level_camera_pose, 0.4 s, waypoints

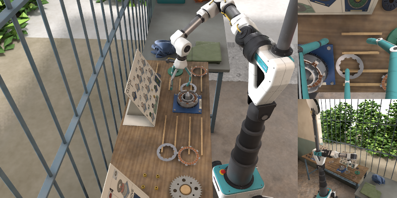R 124 1205 1423, -11 99 1, 61 6 79, 120, tips 0 -66 200, 58 34 199, -58 33 199. Base. Camera 1257, -4 68 73, 100 5 0
R531801606489599501561506579120t500500500i500500500m500500500 B500500500

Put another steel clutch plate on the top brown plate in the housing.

R546799607499600500574500568121
